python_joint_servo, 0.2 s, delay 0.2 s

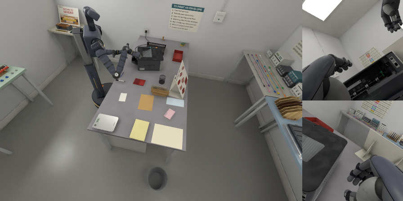R joints 26 38 -21 133 21 -92 56, 515 -206 253, 27 18 -95, 95 -23 22, 17, tips 15 31 124, 21 62 126, 4 63 125, -13 63 122, -28 65 109. L joints -26 9 -21 123 -2 3 1, 426 52 157, 81 -34 -47, -44 18 -88, 96, tips 15 12 123, 21 -106 124, 4 -106 125, -13 -107 121, -27 -102 104. Torso joints 711. Base. Camera 211 -1585 1189, 22 58 -78, 96 -28 6
right.servo_j([0.458, 0.655, -0.371, 2.314, 0.374, -1.610, 0.970])
right.gripper.move(0.017)
right.move_thumb(0.015, 0.031, 0.124)
right.move_index(0.021, 0.062, 0.126)
right.move_middle(0.004, 0.063, 0.125)
right.move_ring(-0.013, 0.063, 0.122)
right.move_little(-0.028, 0.065, 0.109)
left.servo_j([-0.460, 0.162, -0.365, 2.147, -0.034, 0.060, 0.014])
left.gripper.move(0.096)
left.move_thumb(0.015, 0.012, 0.123)
left.move_index(0.021, -0.106, 0.124)
left.move_middle(0.004, -0.106, 0.125)
left.move_ring(-0.013, -0.107, 0.121)
left.move_little(-0.027, -0.102, 0.104)
torso.move(0.711)
base.move(0.000, 0.000, 0.000)

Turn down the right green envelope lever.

right.servo_j([0.457, 0.655, -0.370, 2.313, 0.375, -1.608, 0.969])
right.move_thumb(0.015, 0.031, 0.125)
left.servo_j([-0.326, 0.043, -0.471, 2.067, -0.082, 0.184, -0.035])
left.move_ring(-0.012, -0.107, 0.121)
left.move_little(-0.028, -0.104, 0.102)
